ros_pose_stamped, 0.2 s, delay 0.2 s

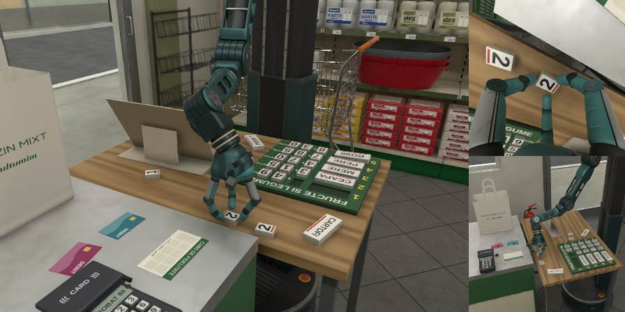R 469 276 28, 0 0 -100, 17 -99 0, 40, tips 0 -30 152, 24 14 152, -24 14 151. Base. Camera 1018 752 500, -69 -59 -42, -65 76 0
pose: {position: {x: 0.4688, y: 0.2757, z: 0.0276}, orientation: {x: 0.996, y: 0.085, z: 0.001, w: 0.001}}
gripper: {position: 0.0401}
thumb: {thumb_x: 0.0000, thumb_y: -0.0295, thumb_z: 0.1517}
index: {index_x: 0.0237, index_y: 0.0137, index_z: 0.1516}
middle: {middle_x: -0.0243, middle_y: 0.0140, middle_z: 0.1513}
base: {forward: 0.0000, left: 0.0000, turn_left: 0.000}

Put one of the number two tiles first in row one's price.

pose: {position: {x: 0.4688, y: 0.2759, z: 0.0195}, orientation: {x: 0.996, y: 0.085, z: 0.002, w: 0.000}}
gripper: {position: 0.0435}
thumb: {thumb_x: 0.0000, thumb_y: -0.0305, thumb_z: 0.1527}
index: {index_x: 0.0257, index_y: 0.0147, index_z: 0.1526}
middle: {middle_x: -0.0263, middle_y: 0.0150, middle_z: 0.1523}
